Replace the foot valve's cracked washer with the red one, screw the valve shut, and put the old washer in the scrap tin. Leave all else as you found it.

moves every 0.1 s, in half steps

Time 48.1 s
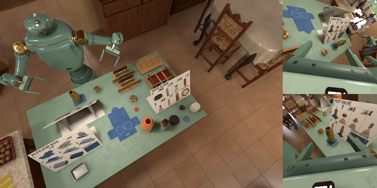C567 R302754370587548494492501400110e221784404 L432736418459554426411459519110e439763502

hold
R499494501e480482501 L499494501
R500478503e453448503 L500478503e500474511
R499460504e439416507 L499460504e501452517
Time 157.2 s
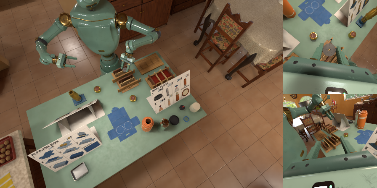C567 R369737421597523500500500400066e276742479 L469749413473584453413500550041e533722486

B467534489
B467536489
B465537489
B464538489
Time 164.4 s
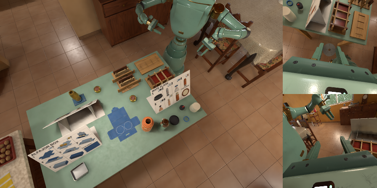C567 R553737510586522453452500412066e499742607 L638749455454584471447500585041e729722493

B523568479
B523569478
B524570477
B524571477
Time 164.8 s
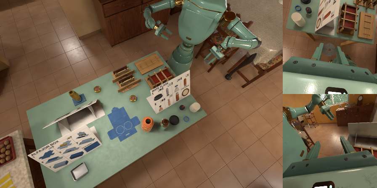C567 R569737492582523448447500415066e521742593 L650749432452584474453500588041e743722464

B524572477
B525574477
B525574477
B526576476
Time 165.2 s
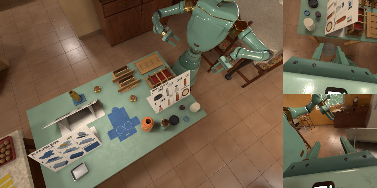C567 R582737475579523443442500419066e543742577 L659749410450584477458500591041e755722433

B525575476
B525575476
B525574476
B526575476
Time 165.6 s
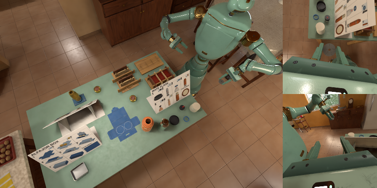C567 R598737452574523437435500424066e564742558 L670749381449584481465500594041e766722400

B525574477
B525573477
B524572477
B523571478
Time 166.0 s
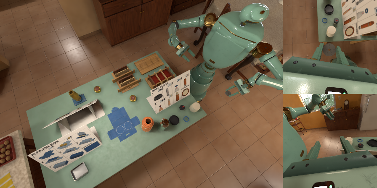C567 R610737430570523432430500428066e584742539 L677749355448584485472500596041e775722367

B523570478
B523568478
B523566479
B522565480
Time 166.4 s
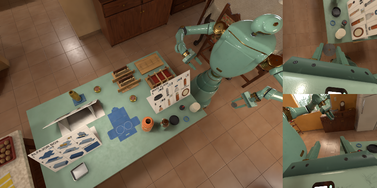C567 R619737412566523428427500432066e601742520 L682749333447584488477500597041e780722336

B521563480
B520560481
B519558482
B518556482
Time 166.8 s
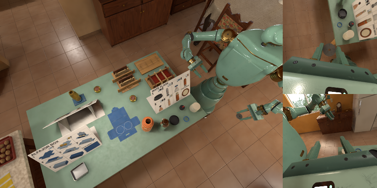C567 R628737391562523424422500437066e615742502 L686749308446584491483500599041e784722309

B518553483
B517550484
B515547485
B514544486
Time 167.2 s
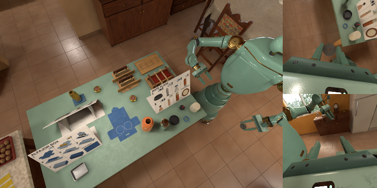C567 R633737377558523422420500440066e626742486 L687750292446584493487500599041e786722285

B513540488
B512537488
B511534489
B510531491
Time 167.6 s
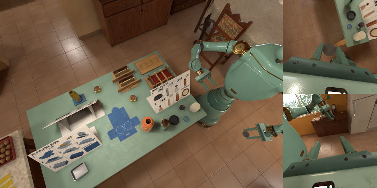C567 R637737364555523420418500443066e634742474 L688750277446584495491500600041e786722268

B509527492
B508523493
B506519494
B505515495
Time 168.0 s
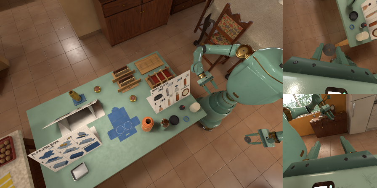C567 R639737357554523419417500445066e638742466 L688750269446584497493500600041e786722257

B504511496
B502508497
hold
B501503497
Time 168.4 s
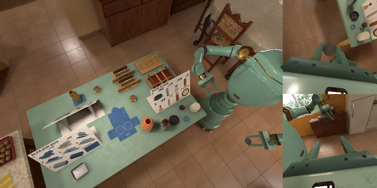C567 R640737355553523418416500445066e640742464 L689750266446584497494500600041e786722253

B502508492
B503516484
B505523476
B507531469
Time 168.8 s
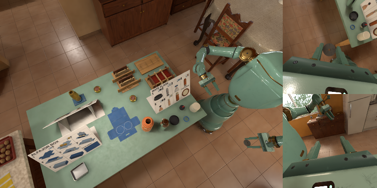C567 R641737354549523416413500450066e646742463 L685749263445584500499500600041e783722246

B509538462
B511544455
B513549449
B514554444
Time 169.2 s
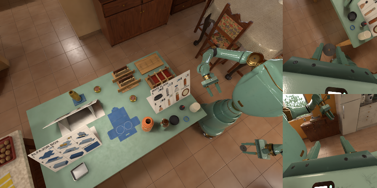C567 R643737350539523411408500460066e661742458 L676749255446584506511500599041e770722225

B515559439
B516563435
B517565433
B518567431
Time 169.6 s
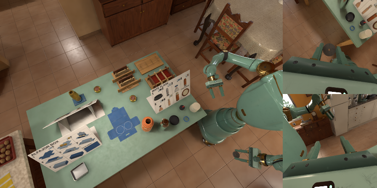C567 R646737344519523404402500480066e684742447 L658749244448584517531500595041e747722199

B518567431
B518568430
B518566432
B517564434
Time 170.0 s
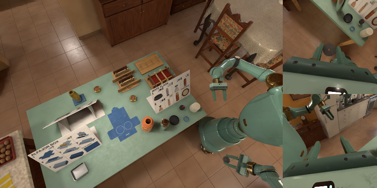C567 R647737338500523403400500500066e705742431 L639749237453584527550500587041e717722175

B516561437
B515558441
B513553446
B512548451
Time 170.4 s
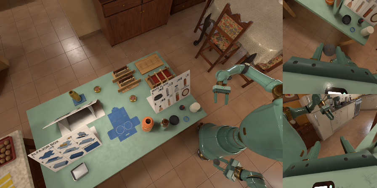C567 R647737332483523404401500517066e720742414 L622750234458584535563500577041e688722159

B510542457
B509536463
B507528471
B505521479
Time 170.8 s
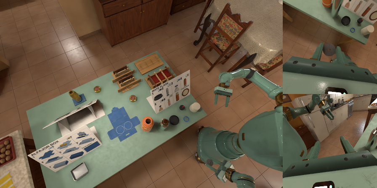C567 R647737329474523406404500527066e728742402 L612750234462584539571500571041e668722153

B502513486
B501506494
hold
hold
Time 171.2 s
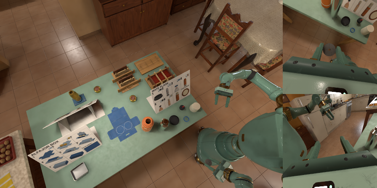C567 R647737329472523407404500528066e730742399 L611749235462584539572500569041e664722151

hold
hold
hold
hold
B500501499
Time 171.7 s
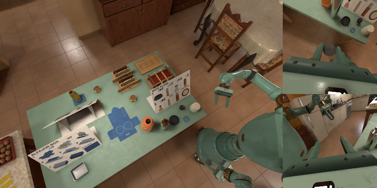C567 R647737329472523407404500528066e730742399 L611749235462584539572500569041e664722151

B502505493
B505514482
B509525469
B513535457
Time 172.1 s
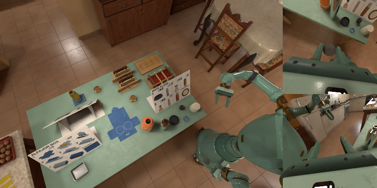C567 R647737329468522408406500533066e733742395 L606749237464584541575500566041e655722150

B516543445
B520550435
B522556429
B524560424
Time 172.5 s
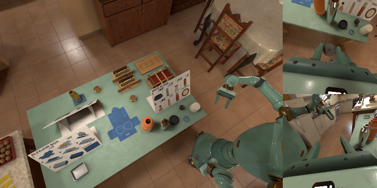C567 R645737328452522415413500549066e742742378 L589749245472584547586500551041e622722151

B525562421
B525561422
B524560424
B522556429
